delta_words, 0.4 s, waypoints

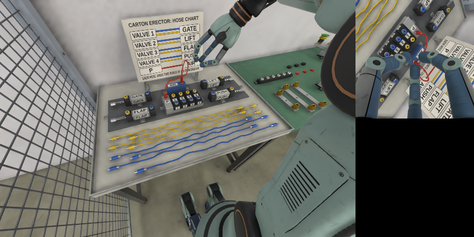R 85 249 456, -52 85 9, -46 -37 81, 15, tips 0 -15 147, 13 8 147, -13 8 146. Base. Head -17 53. Camera 553, 0 80 60, 100 0 0

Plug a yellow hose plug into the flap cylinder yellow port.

R left 72 near 72 tipnear 17 cw 18 tipleft 4 open 1t500500501i501500500m500500500 B500500500
